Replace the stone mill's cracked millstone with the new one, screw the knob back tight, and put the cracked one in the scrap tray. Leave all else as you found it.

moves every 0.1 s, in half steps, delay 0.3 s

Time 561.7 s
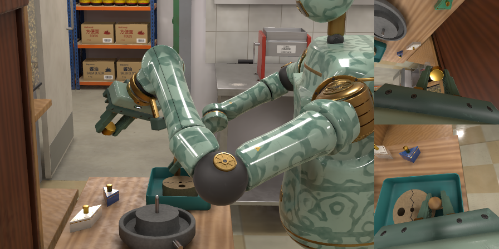C517 R487670699437577489485501599022e586600727 L456595565440571537424464446030e515593488

R503502500499500499504
R511494500500500500500
R523480500500500500508
R540456505
R560430511500500500507
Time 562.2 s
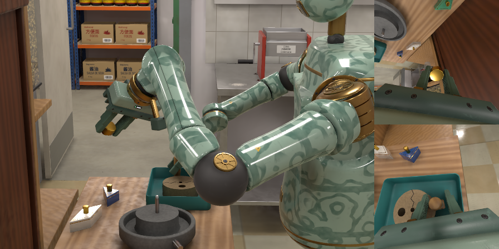C517 R487670699437577489485501599040e586600727 L456595565440571537424464446030e515593488

R566418495500496500500
R563416467500488500500
R540438430500480500500
R513466395499474501500
R494486377499470501500
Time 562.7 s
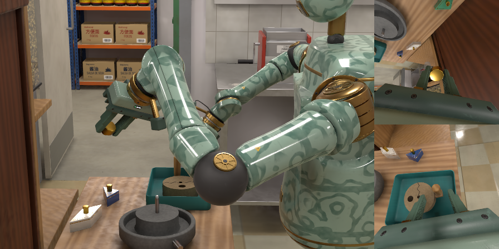C517 R500654698437576489483501599055e594574730 L457595565440571537424464446030e515593488

R489492371499468501500
R487492370497466503500
R487490370499466504500
R489490371500468503500e427596463
R489492371499468501500
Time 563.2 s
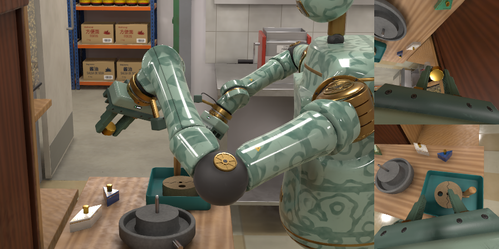C517 R502647672440576474461501592055e590587730 L456595565440571537424464446030e515593488

R490492373499468501500
R490492373499468501500
R491492371497468503500
R490496373497468503500
R491502374497468500500
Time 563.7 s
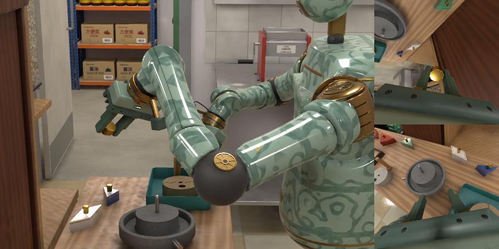C517 R499645638449574457436500577055e571613719 L456595565440571537424464446030e515593488

R491506374497468500500
R491512374496468501500
R491518377497470503500
R493524378499470501500
R493526381497470500500
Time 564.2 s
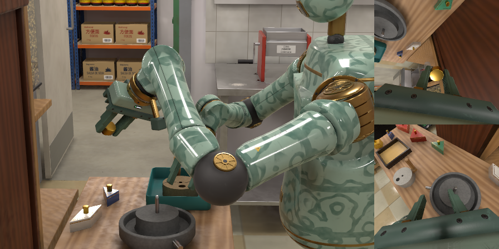C517 R495645600465573441414500551055e544624693 L456595565440571537424464446030e515593488

R492528386496470501500
R492526394496474501500
R493522415497478500500
R495516442497486500500
R495510468497494500500
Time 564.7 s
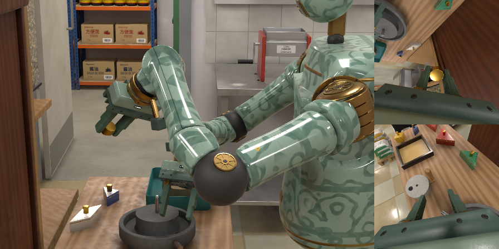C517 R493652567483572432403500524055e532626667 L456595565440571537424464446030e515593488

hold
R500500500500500500500
hold
hold
hold
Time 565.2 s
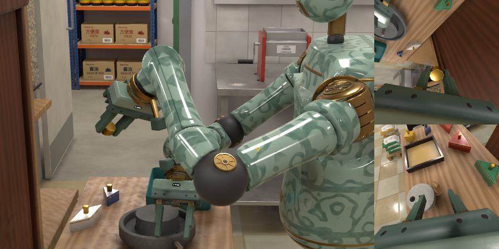C517 R492655556489571430401500515055e530625659 L457595565440571537424464446030e515593488

hold
R500498503
R499500504
hold
R501500501
hold
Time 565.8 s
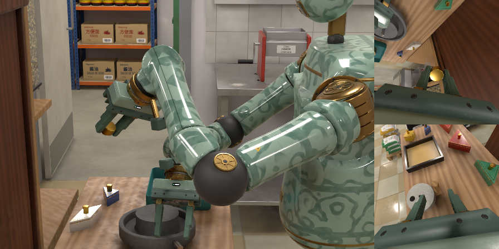C517 R492655556489571430401500515055e530625659 L457595565440571537424464446030e515593488

hold
R500510489
R498522476
R498536462
R497546452499500501496
R495548451
R497544455500500500490
